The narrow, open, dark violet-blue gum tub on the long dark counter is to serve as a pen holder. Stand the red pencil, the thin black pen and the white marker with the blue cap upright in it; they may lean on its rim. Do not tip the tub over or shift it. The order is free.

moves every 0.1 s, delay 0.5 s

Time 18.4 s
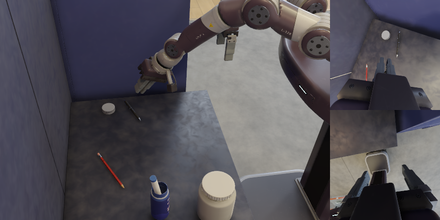C541 R554678528501600500485500599094e597566536 L479697498446583515580545539010e564608471

Re499499500 L501541505521486493500e497547492
L495547509519488493500
L493542510514491494500
L494526507508495497500
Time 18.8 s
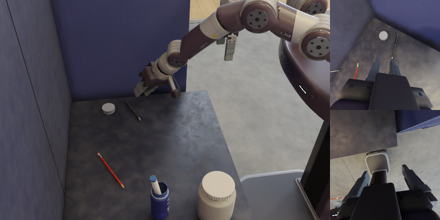C541 R554678528501600500485500599094e597566536 L481703499448582523576532557041e562610470

L497512504503498499500
L500503501501499500500
L501500500
hold
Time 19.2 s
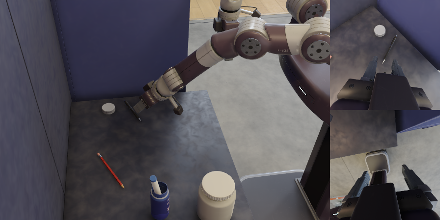C541 R554678528501600500485500599094e597566536 L480722501450579535564506577043e560628467

hold
L499502501
L497505503
L495509504
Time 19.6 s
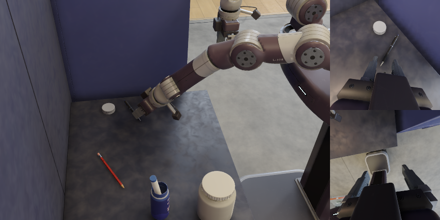C541 R554678528501600500485500599094e597566536 L479727503451579537562501579043e559637468

L494511506
L494511506
L495509505
L496505503
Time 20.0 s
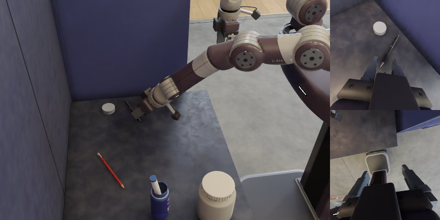C541 R554678528501600500485500599094e597566536 L478728503451579537562501579043e558638468

L498503501
hold
hold
L501499500500500501460
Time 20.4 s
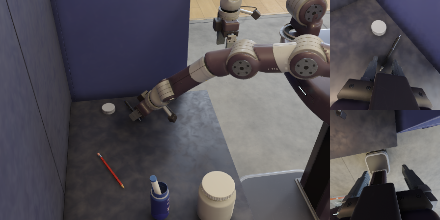C541 R554678528501600500485500599094e597566536 L475733506451579537562501579043e557645469

L501499500500500501460
L501499500500500500460
L501499499500500500487
hold
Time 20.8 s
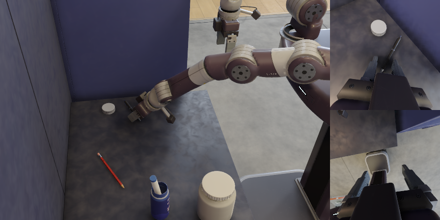C541 R554678528501600500485500599094e597566536 L474735507451578538562501579043e557650469

hold
L502492499
L502483498499501500500
L502466495493505504500
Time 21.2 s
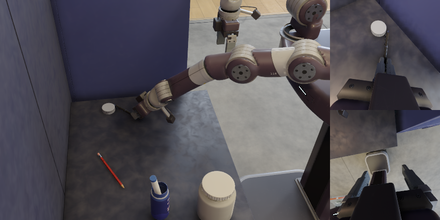C541 R554678528501600500485500599094e597566536 L474735507450578537562501579008e557650469

L503452490486509508500
L505446483481513510500
L506445477477515511500
L507451472477515510500
